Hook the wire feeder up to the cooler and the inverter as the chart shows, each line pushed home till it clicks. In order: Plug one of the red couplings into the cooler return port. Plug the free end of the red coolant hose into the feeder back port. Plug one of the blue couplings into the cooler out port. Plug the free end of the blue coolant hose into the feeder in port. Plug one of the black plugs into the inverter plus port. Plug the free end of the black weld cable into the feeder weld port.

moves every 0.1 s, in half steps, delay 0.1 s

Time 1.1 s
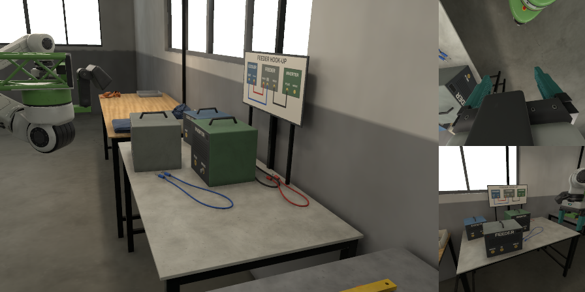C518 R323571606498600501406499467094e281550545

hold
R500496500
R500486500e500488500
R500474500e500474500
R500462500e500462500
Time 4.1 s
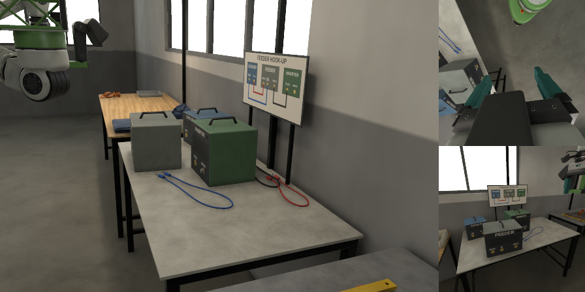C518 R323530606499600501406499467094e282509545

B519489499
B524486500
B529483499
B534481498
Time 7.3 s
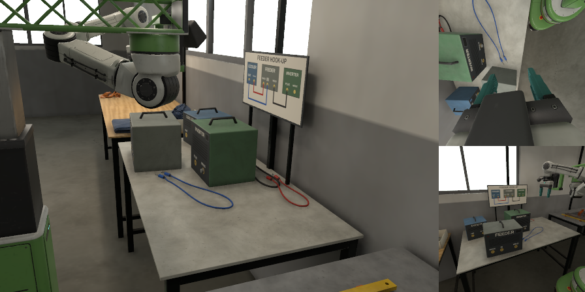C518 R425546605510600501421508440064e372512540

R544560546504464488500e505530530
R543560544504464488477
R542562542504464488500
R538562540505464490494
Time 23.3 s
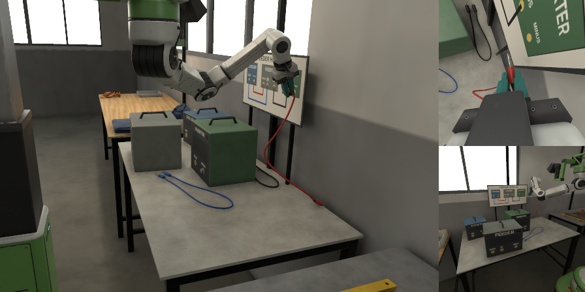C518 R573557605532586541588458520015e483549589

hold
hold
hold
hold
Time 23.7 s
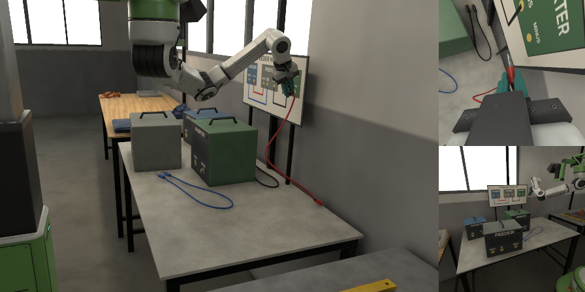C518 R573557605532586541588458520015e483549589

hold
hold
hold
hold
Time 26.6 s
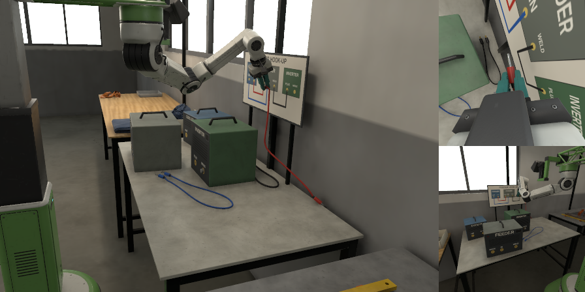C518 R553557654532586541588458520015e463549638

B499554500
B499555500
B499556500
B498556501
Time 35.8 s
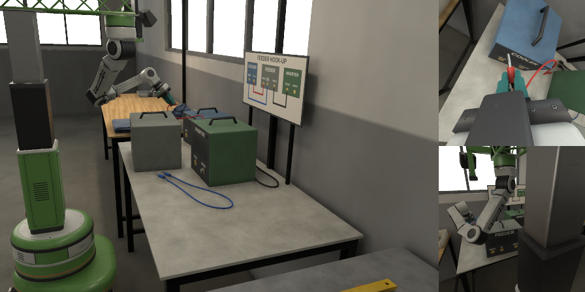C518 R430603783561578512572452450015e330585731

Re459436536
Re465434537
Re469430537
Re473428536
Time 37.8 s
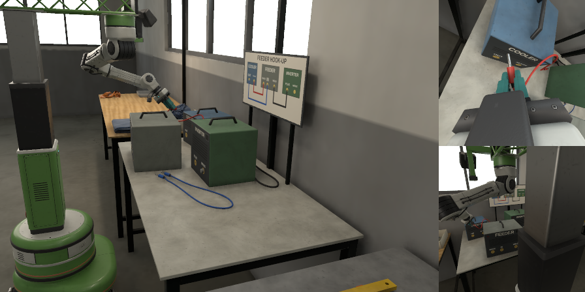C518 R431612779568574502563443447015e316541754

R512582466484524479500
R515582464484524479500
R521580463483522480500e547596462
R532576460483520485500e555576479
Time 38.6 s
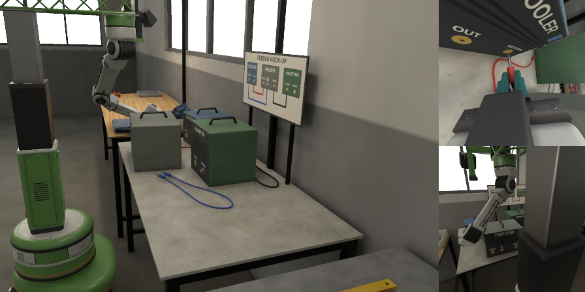C518 R442645763579549464529418451015e334583737

R535542466493504497500
R523530473
R517520479
R511510488502500499500
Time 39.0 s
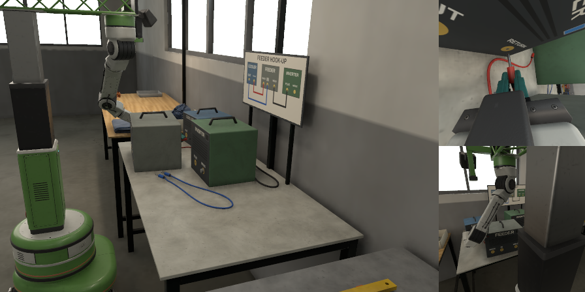C518 R448653757579546459525415453015e343590735

hold
hold
hold
Re498492511
Re492478529
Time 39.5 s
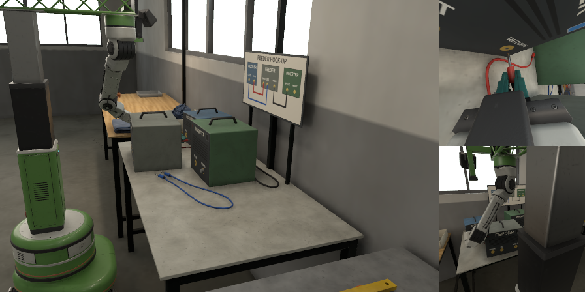C518 R449654756579546459525415453015e344591734

Re492470539
Re493470538
Re497470535
Re500470536
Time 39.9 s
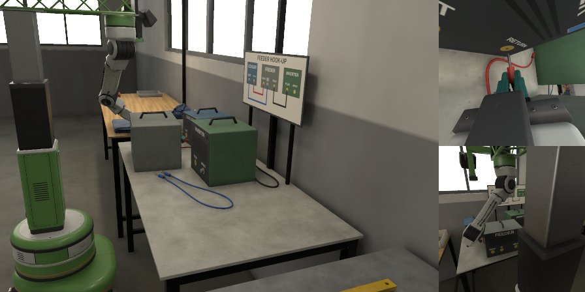C518 R450654756579546459525415453015e342585742

Re501470535
Re501476528
hold
hold
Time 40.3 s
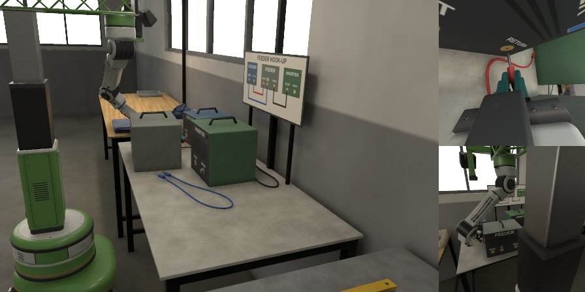C518 R449654756579546459525415453015e342579749

hold
R503500501
R504502502499498498500
R506502501e502514489
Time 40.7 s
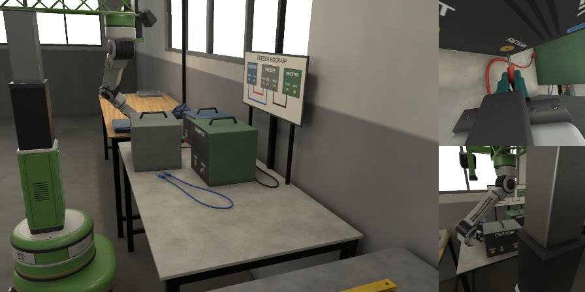C518 R450654756579546459525415453015e342578749

R509500503e505514490
R511500502
R512500504
R512500504
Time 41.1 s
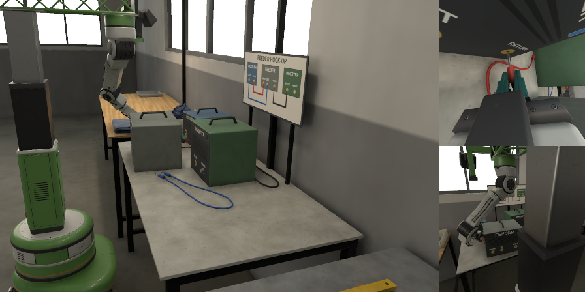C518 R451654757579545459525415454015e344580748

R510500505
R510500505e508510495
R513500506e510512493
R512500504
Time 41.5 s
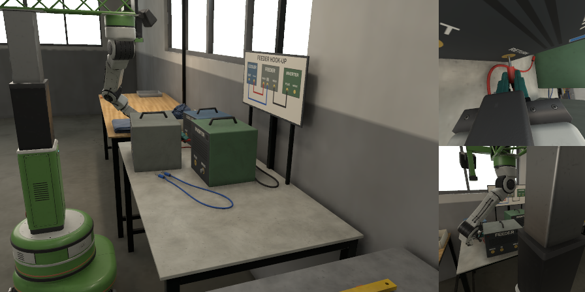C518 R454654758580545460525415454015e346581748

R512500504
R513500506
R513500506
R513500506
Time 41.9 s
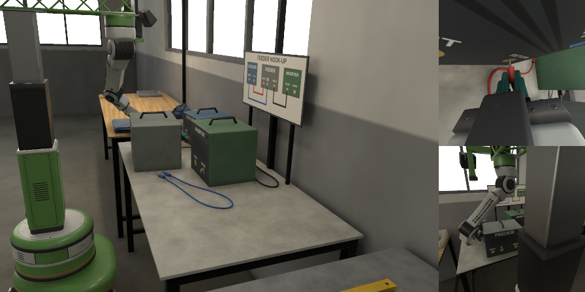C518 R456654759579545459525415454015e348582749

R515500505e513510494
R519500507
R520500509
R523500509
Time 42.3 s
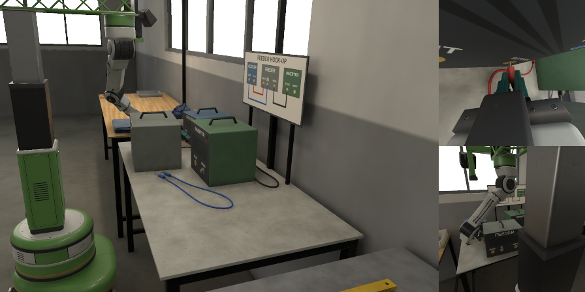C518 R457654760579545459525415453015e349583748

R519500507
hold
hold
hold
R513500506
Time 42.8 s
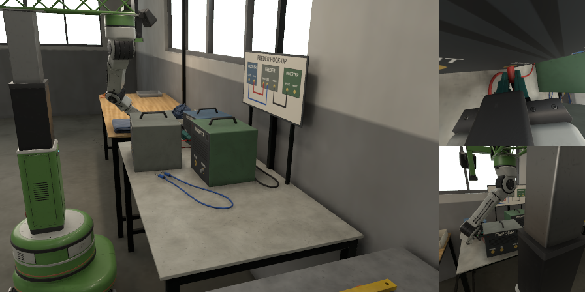C518 R458654760579545459525415453015e351583749

R517500508
R520500509e516512495
R520500509
hold
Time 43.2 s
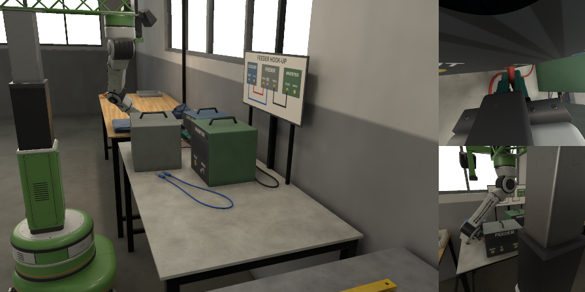C518 R459654761578546458525415453015e352584749

hold
R507500503e497512485
R498500497e488518474
R495500496
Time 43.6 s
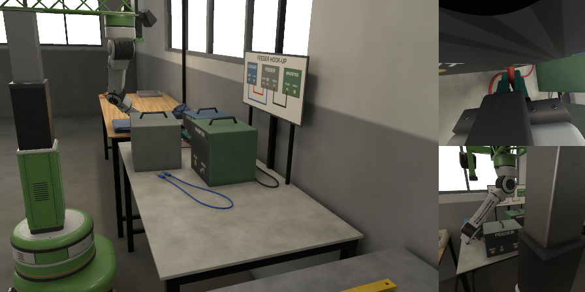C518 R459654761579546459525415454015e352585748

hold
hold
R500500500500500500500
hold
hold
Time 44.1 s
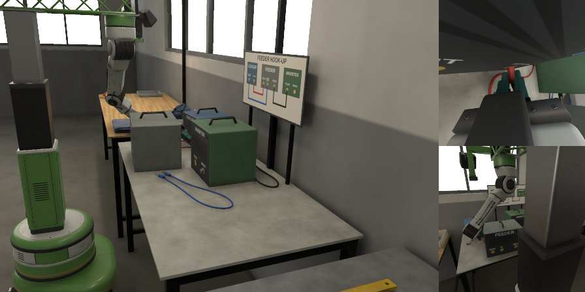C518 R459654760580545460525415453015e351587745

hold
R500500500
hold
hold
hold
R500500500500500500517
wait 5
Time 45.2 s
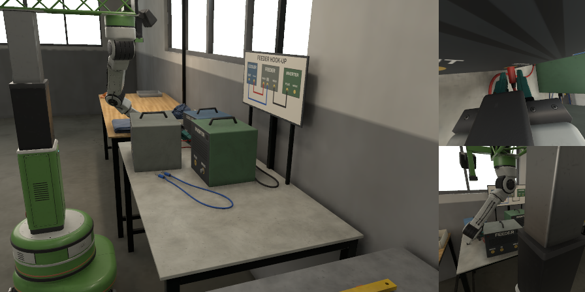C518 R459654760580545460525415453027e351587745

hold
R488490503
R466478510502502499500
R462458508503510501500
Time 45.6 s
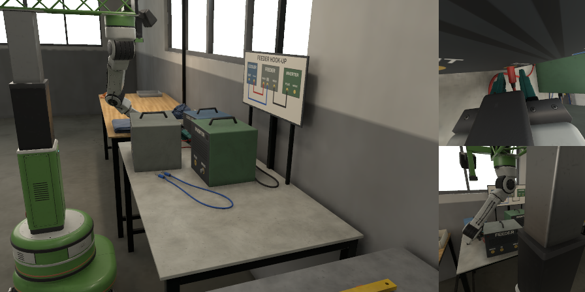C518 R458654761580545460525415453032e350586745

R475432495506522501500
R489416483507532500500e482438552
R495410474509536499500e493434559
R504412469509536499500e503436556
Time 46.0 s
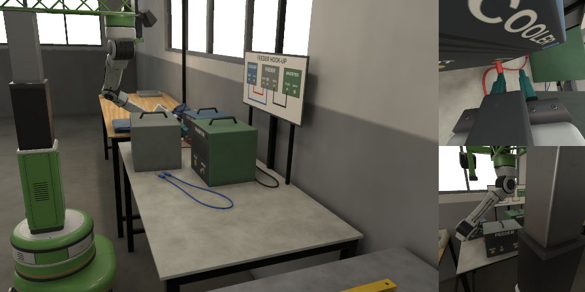C518 R452641760573547451518417447032e344577752

R510414465512536500500e510440548
R514418460515534497500e516442547
R521424455517532496500e521444544
R528434451520532494500e529450541
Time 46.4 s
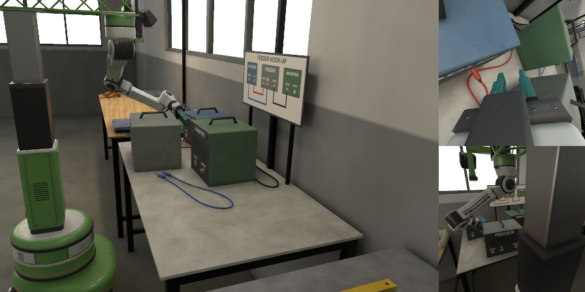C518 R454622753559552438502423437032e345563763

R536444446523530492500e538456537
R544458438525526491500e545464533
R550474434527522490500e553470530
R555492431527520487500e562478526
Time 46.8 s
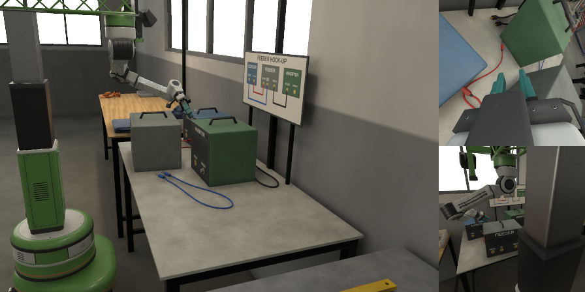C518 R461610741548560436483435426032e353553771

R558510427527520487500
R558530427527520487500
R559546429527518487500
R557562434527518490500e600504504
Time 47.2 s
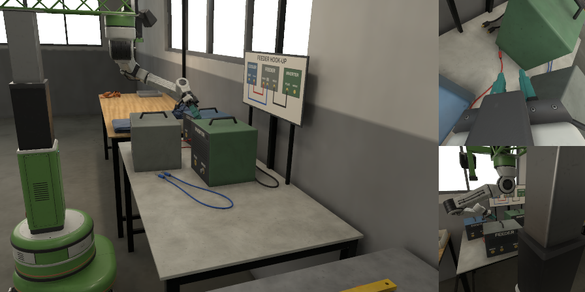C518 R473612725544569442466453418032e369551776

R556572443526520493500e608504497
R553580454527518497500e612504489
R552586462529512500500e617500482
R547588470532502501500e621488477
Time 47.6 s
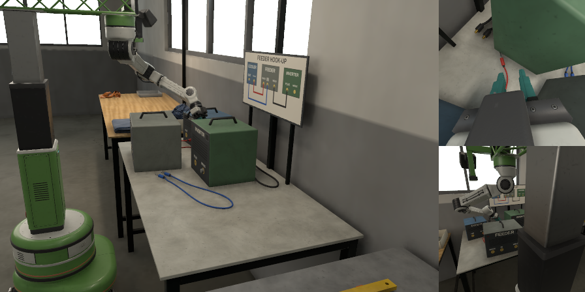C518 R485627713541577450452472417032e392552775

R542586477533492503500
R532578484530486502500
R522564490525480503500
R511544495518480502500
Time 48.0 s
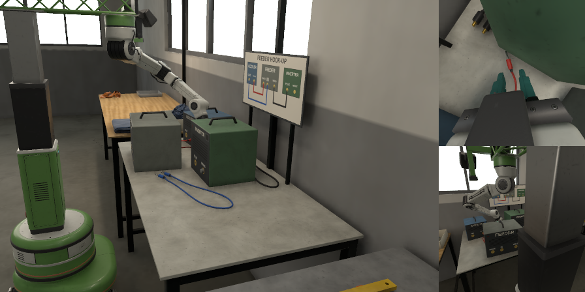C518 R495646707541586470455491411032e415552768

R508526497513484501500
R503514501507492500500
R500506500504496500500
hold
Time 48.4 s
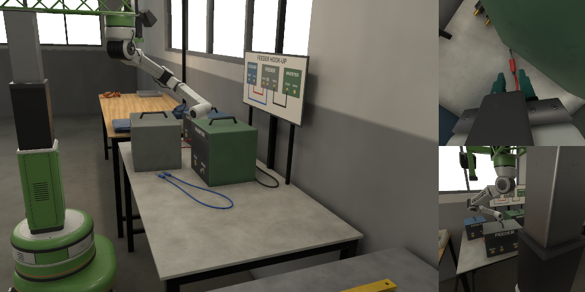C518 R496653706543589483464499407032e419558763

hold
R502502499
R509516492500504500500
R519532485500506500500e529510479
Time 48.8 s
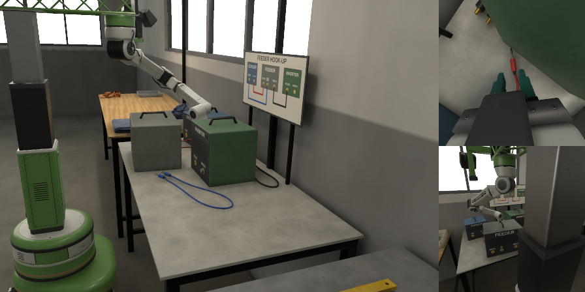C518 R497654706543589484465500406032e419558763

R519542485
R517542489500502500500
R513536494
R508528495
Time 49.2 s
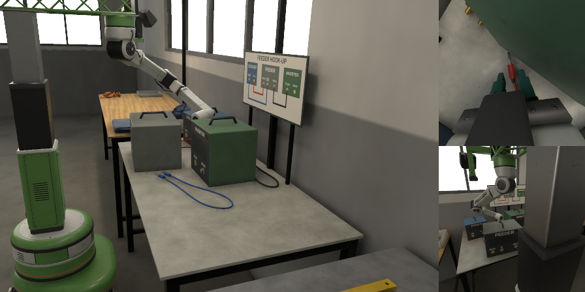C518 R500662703542589483463500407032e424562758

R505514497500500500500
R502504499
hold
R500498500500500500469
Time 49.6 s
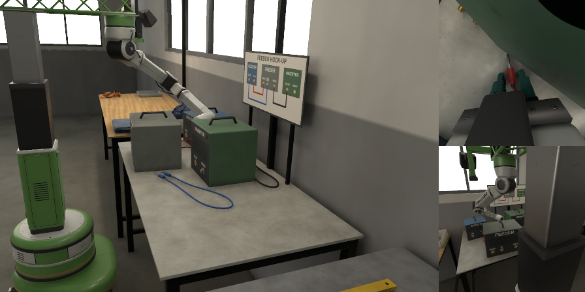C518 R502666703542589483462500407032e425564755

hold
hold
hold
hold
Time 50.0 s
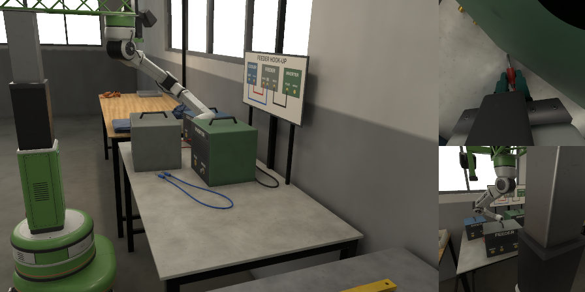C518 R502666703542589483462500407016e425564756

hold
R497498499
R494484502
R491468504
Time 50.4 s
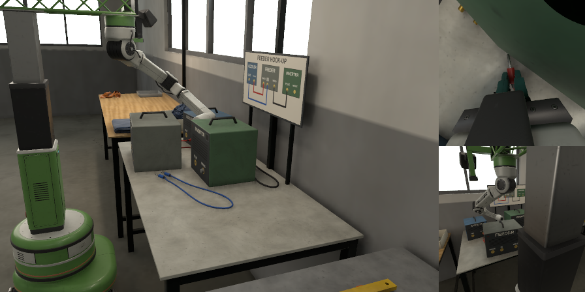C518 R501665703542589483462500407015e425564756

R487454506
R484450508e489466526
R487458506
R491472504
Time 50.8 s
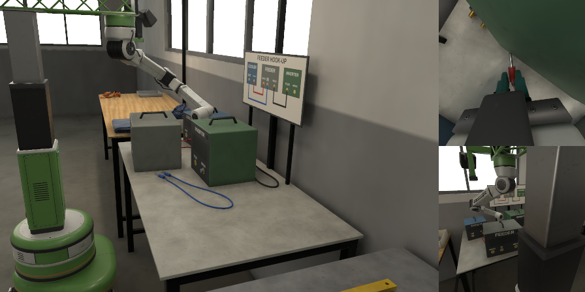C518 R499656704542589483462500407016e422559761

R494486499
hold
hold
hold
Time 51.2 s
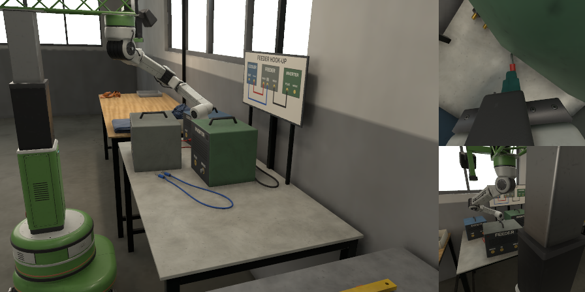C518 R498653704542589483462500407000e421557762

R500500500
R500500500500500500531
hold
hold
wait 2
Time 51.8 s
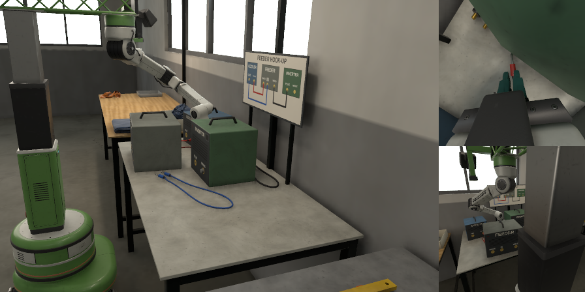C518 R498653704542589483462500407015e421557762

hold
hold
hold
R500508500500502500500
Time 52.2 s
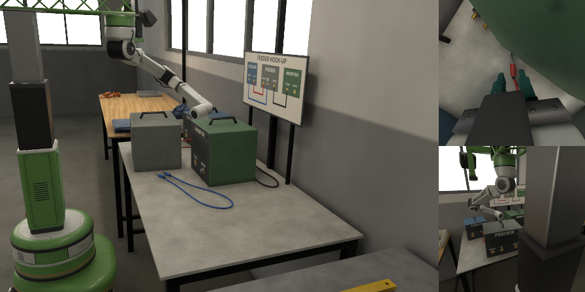C518 R498653704542589483462500407031e421557762

R501526497500510500500
R504540495500512500500
R508542495500510500500
R508540495
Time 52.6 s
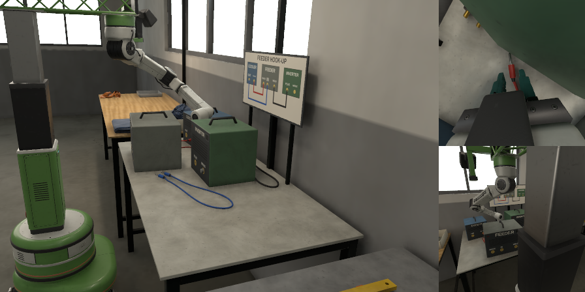C518 R498659704541589480457500410031e423558760

R508534495
R505522497
R503510498
hold
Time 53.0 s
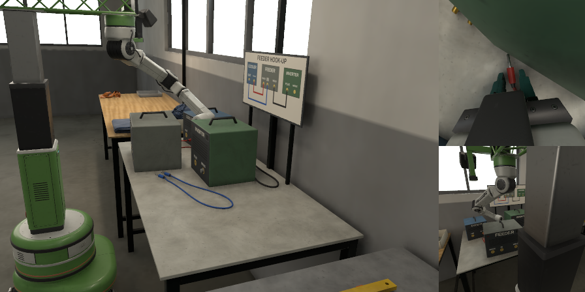C518 R500666703540589480455500411031e426562757

hold
R498498501500500500469
hold
hold
hold
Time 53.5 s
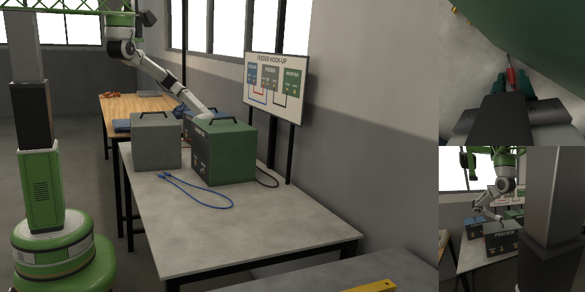C518 R500666703540589480455500411031e426562756

hold
hold
hold
hold
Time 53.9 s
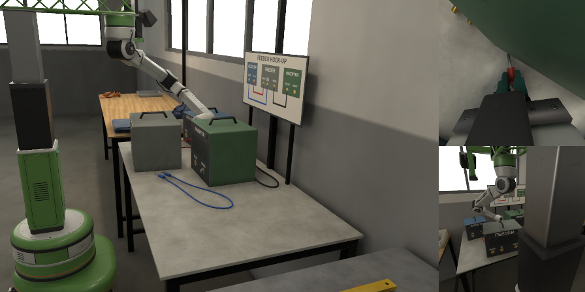C518 R500666703540589480455500411014e426562756

R497492499
R494476502e497482514
R489460505e492472522
R485452507e486470526
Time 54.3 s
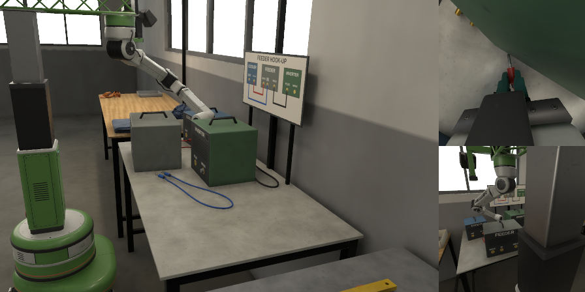C518 R499662703541589480455500411014e425561758

R487454509e485474524
R489464505e489478519
R494476502e493486512
Re499490506
